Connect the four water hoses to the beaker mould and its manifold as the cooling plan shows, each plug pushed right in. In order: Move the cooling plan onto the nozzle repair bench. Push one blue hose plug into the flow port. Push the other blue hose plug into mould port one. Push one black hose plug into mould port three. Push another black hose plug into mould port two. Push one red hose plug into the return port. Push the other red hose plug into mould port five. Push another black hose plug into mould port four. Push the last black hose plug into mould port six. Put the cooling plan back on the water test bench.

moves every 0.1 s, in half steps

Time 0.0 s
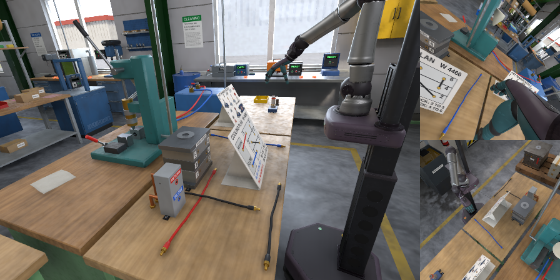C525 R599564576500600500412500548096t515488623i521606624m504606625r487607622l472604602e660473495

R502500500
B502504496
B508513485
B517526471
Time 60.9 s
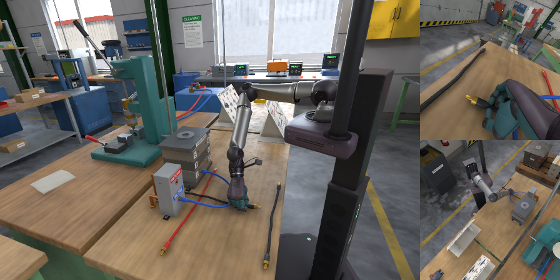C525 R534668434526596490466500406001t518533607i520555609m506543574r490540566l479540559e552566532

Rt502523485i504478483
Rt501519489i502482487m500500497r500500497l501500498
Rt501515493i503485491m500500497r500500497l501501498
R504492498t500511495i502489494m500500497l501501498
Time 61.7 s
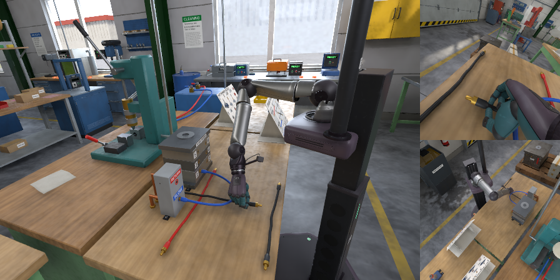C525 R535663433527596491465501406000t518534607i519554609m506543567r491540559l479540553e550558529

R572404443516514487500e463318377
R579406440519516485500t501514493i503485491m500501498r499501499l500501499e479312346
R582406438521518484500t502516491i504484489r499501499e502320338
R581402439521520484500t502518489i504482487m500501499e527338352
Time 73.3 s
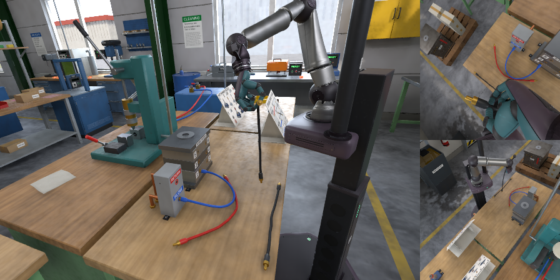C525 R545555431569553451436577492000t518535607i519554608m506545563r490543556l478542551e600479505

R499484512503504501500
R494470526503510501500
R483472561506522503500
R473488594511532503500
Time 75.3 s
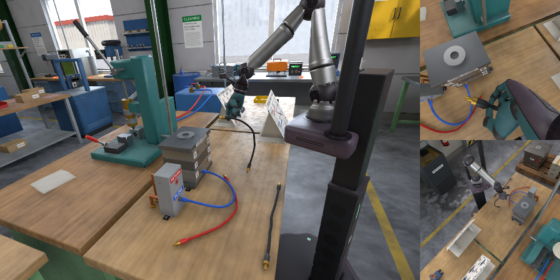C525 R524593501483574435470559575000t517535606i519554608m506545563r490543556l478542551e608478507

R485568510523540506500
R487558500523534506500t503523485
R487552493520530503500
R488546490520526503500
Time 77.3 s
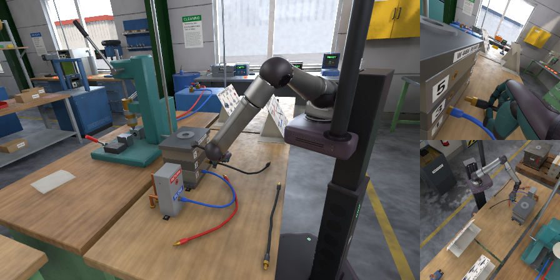C525 R505640481486593534545476586000t517534606i519554609m506545563r490543555l478542550e556529431

Rt503517490i504483488m500501499l500501500
Rt502513493i503487491m500501498l500501499
R502498499t502512494i503488492m500501499
Rl501500500
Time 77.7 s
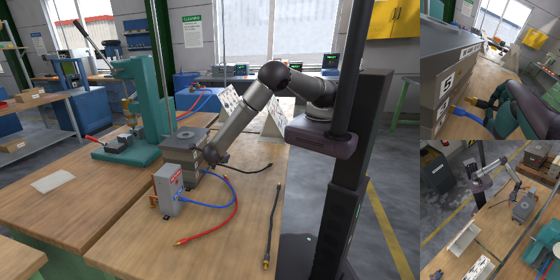C525 R504640481488593535545474585001t517534606i519554609m506546561r490544555l478543550e555531431

Rm500500501
hold
hold
R495498503500502500500
R488496507
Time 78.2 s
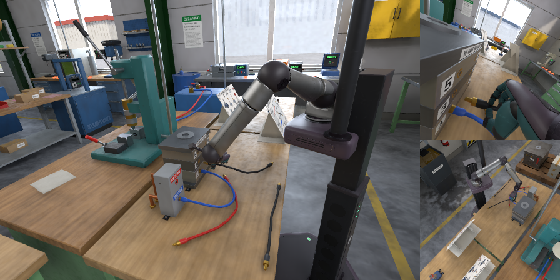C525 R504640481488593535545474585001t517534607i519554609m506546562r490544555l478542550e555531431

R481496510501504502500
R479496511r500500501
R481498510
R483498507
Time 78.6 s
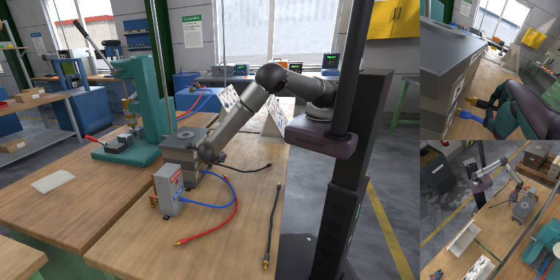C525 R500640482488593535547474585001t517534606i519554609m506546562r490543556l478542550e553533433

R487498505
R489498506
R491498505
R492498506t502514493i503486491
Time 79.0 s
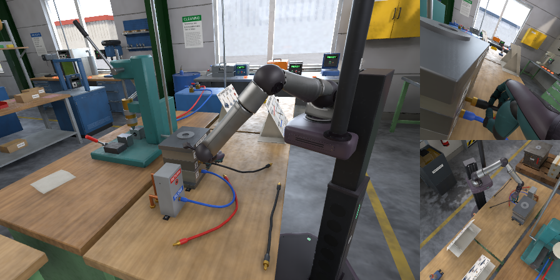C525 R498640483488593535547474585001t517534606i519554609m506546562r490543556l478542550e552534434

Rt502516491i503484489
Rt503518489i504482487
Rt503520487i504480485
R500498500t503522486i504478483
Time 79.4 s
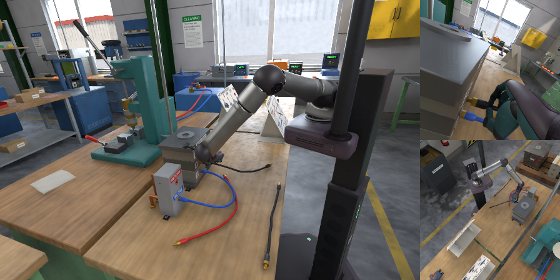C525 R498640483488593535547474585000t517535606i519554608m506546562r490543556l478542550e552534434

Rt503523485
Ri505478483
R496498502
R490498503
R483498507
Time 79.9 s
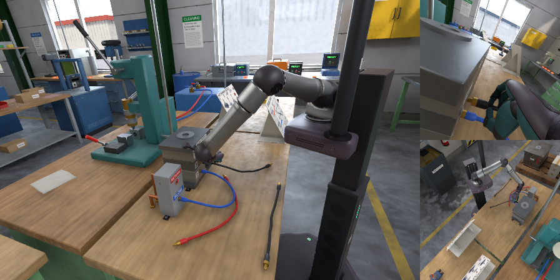C525 R497640483488593535547474585000t517535606i519554608m506546562r490543556l478542550e552535434

R475496509
R472496511
R471496509
R469496510
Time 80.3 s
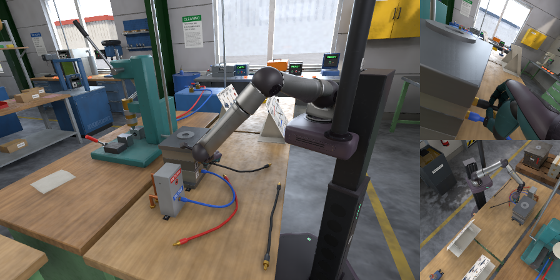C525 R495640484488593535547474584000t517535606i519554608m506546562r490543556l478542550e550536435

R468496513
R474498511
hold
hold
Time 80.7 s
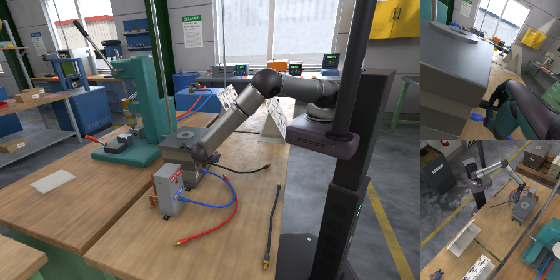C525 R494640484488593535547474584000t517535606i519555608m506546562r490543556l478542550e550537436

hold
R482496509
R495496507
R506496503
R511498503
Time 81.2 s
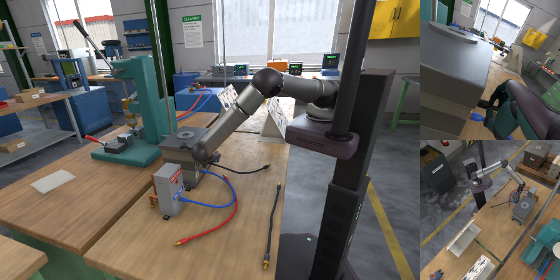C525 R494640484487593535547474585000t517535606i519554608m506546562r490543556l478542550e550536435

R511498503
hold
R504498503
hold
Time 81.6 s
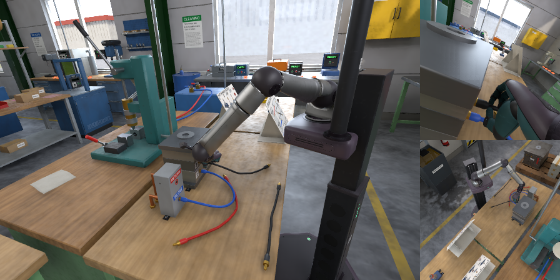C525 R495640484487593535547474585000t517535606i519554608m506546562r490543556l478542550e551535435

hold
hold
R504498503t504521487i505479484m500499501l500499501
Rt502511493i502490492m500498503r500499502l500500502
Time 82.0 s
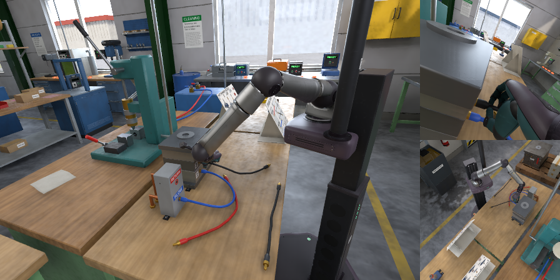C525 R495640484487593535547474585000t517535606i519554608m506545562r490543556l478542551e551536435

Rt500497500i499507498m500498508r500499505l501497505
Rt499490501i497516499m500500506r500498505l501498505
Rt499488501i496517499m500500506r500498507
Rt500490500i498511500m500500505
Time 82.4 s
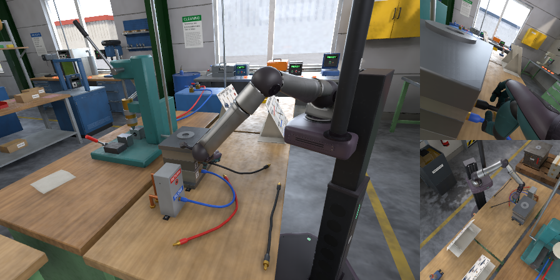C525 R495640485488593535547474585015t516526607i517568607m506544570r490541562l479540556e551536435

Rt500496499i499503500r500499503l500500502
Rr500500502
Rt500501500m500500501l500500502
Ri500499500
Rl500500501
hold
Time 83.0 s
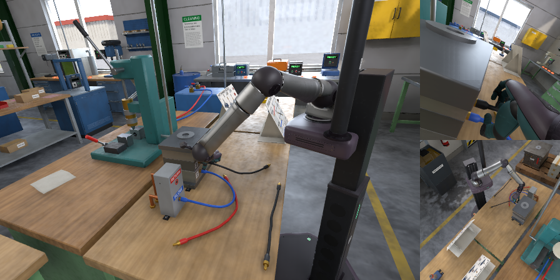C525 R495640484487593535547474585019t517523606i517571607m506543574r490541566l478540559e551535435

R505488497500502500500
R511468494498506501500l501499501
R526446493498516501500
R553436497495534503500
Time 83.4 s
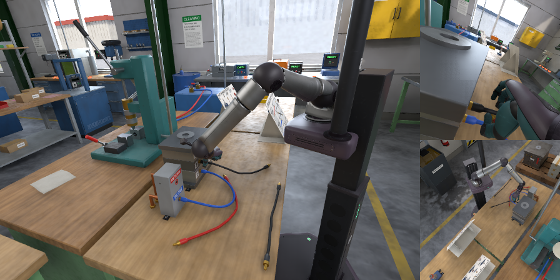C525 R496636484488593535549475583019t517523606i517571607m506543574r490540566l479539560e552532435

R577440504493550504500
R591458513492564506500
R595478517495568507500
R593494521498572508500e497486515
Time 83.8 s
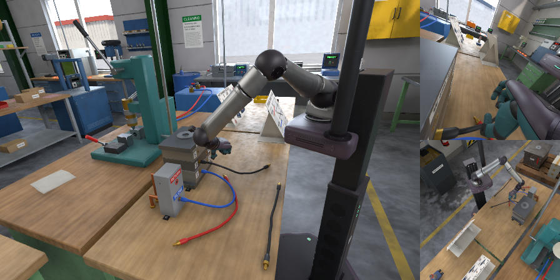C525 R511629485497594534577480561019t517523606i517571607m506543574r490540566l479539560e554523439

R588506521500572509500e498504496
R584514521503572510500e499520482
R581522520504570512500e498532476
R578528519506568511500e497540474
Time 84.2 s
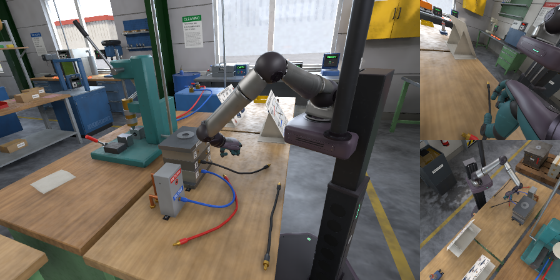C525 R525631489505594535596485526019t517523606i517571607m506543574r490540566l479539560e554525437

R577532520508568511500e492548477
R577536520509568509500e491556475
R577540520509568509500e493568470
R579544521509566509500e494580467
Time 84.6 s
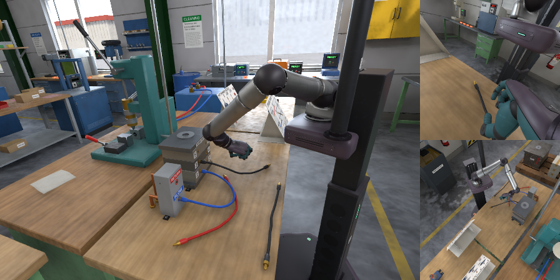C525 R538637492514592536599490487019t517523606i517571607m506543574r490540566l479539560e553533433

R581548525509566509500e491584475
R586550529505566509500e484572495
R594554536501566511500e473554521
R602556545494564514500e462534548
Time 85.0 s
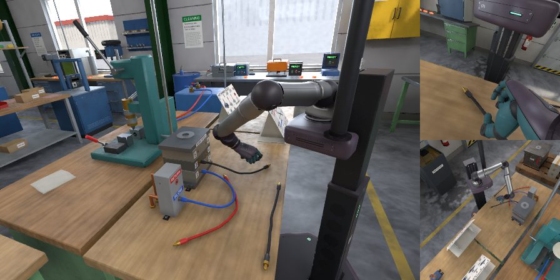C525 R550645496522592533589495455019t517523606i517571607m506543574r490540566l479539560e550546431

R602556547491556516500
R589554543489546517500
R570548533491532514500
R545542521494520510500
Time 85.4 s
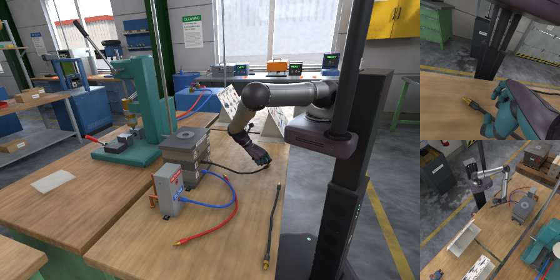C525 R566655503521595521572499431019t517523606i517571607m506543574r490540566l479539560e543549443

R526532511497510506500
hold
R506508503
hold
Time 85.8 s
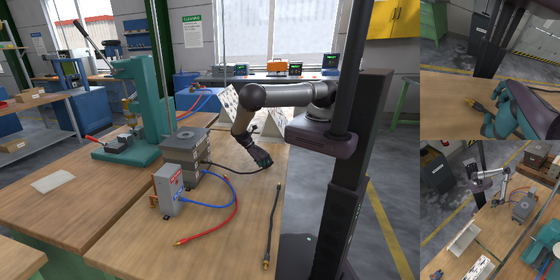C525 R568658504520596520570500429019t517523606i517571607m506543574r490540566l479539560e541551447

hold
hold
R504516503500506500500t500503500i500497500
R503532505500514500500t501505500i501495500
R504542507498514501500
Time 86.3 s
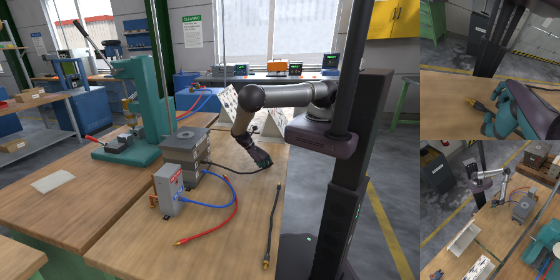C525 R568661504521596519568500427015t517526606i517568607m506543574r490540566l479539560e540553449

R503542505498510501500i501495500
R503536501i500496500e494528510
R502526499t500502500i500496500e498524501
R502514499501502502500t500503500i500496500
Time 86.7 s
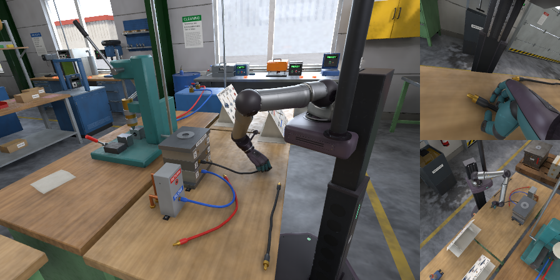C525 R568667505521596518565500424009t518529606i518563607m506543574r490540566l479539560e539557452

R503506501t500503500i501495500
Rt500504500i501495500
R503500501i500495500
Rt500503500i500495500
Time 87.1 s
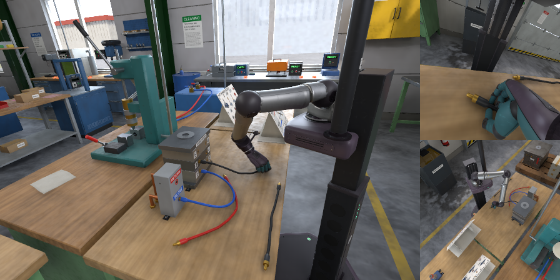C525 R568668505521596518564500423002t518533606i519557608m506543574r490540566l479539560e539558452

Rt500503500i500495500
Rt500504500i501495500
Rt500504497i501495497r500500499l500500499
Rt502514492i503487491m500500497r500500497l500500498
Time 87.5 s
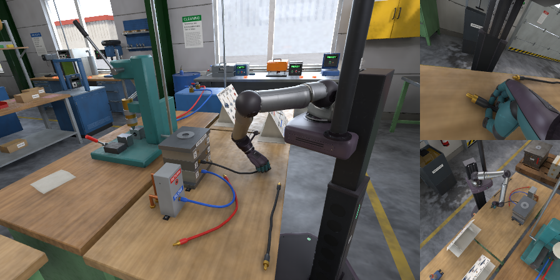C525 R568667505521596518564500423001t517533607i519556609m506543574r490540566l479539560e539558452

Rt503522486i505480485l500500497
Rt502518490i504483489m500500497r500500497l501500497
Rt501513494i502487493m500500497r500500497
R503496501t501510496i502490495m500500497l501501497
